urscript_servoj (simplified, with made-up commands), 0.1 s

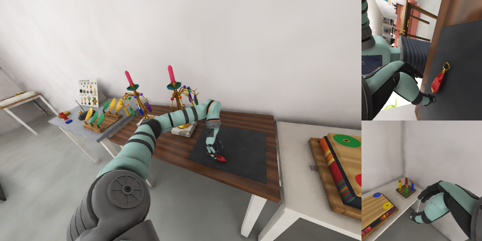R joints 91 120 -23 110 138 -115 126, 410 -400 481, 45 35 -82, 62 -78 0, 36, tips 12 15 105, 18 63 106, 4 64 106. L joints 57 69 -41 84 -107 130 -16, 471 298 46, 11 -46 -88, 98 22 0, 33, tips 13 -8 105, 13 -70 106, 5 -36 62. Torso joints 147. Base. Head 52 27. Camera 186 72 511, 42 70 -58, 76 -62 -20
right: servoj([1.5839, 2.0872, -0.4015, 1.9131, 2.4077, -2.0106, 2.2052])
right: rq_move(140)
right: set_thumb([0.012, 0.015, 0.105])
right: set_index([0.018, 0.063, 0.106])
right: set_middle([0.004, 0.064, 0.106])
left: servoj([0.9920, 1.1977, -0.7153, 1.4621, -1.8706, 2.2755, -0.2791])
left: rq_move(152)
left: set_thumb([0.013, -0.008, 0.105])
left: set_index([0.013, -0.070, 0.106])
left: set_middle([0.005, -0.036, 0.062])
set_torso([0.147])
set_base([0.000, 0.000, 0.0000])
set_head([0.9045, 0.4704])

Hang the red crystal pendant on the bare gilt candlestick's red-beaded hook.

right: servoj([1.5837, 2.0863, -0.4017, 1.9126, 2.4070, -2.0105, 2.2050])
left: servoj([0.9881, 1.1960, -0.7137, 1.4626, -1.8704, 2.2702, -0.2773])
left: rq_move(163)
left: set_thumb([0.013, -0.012, 0.105])
left: set_index([0.013, -0.068, 0.106])
set_base([0.000, 0.000, -0.0004])
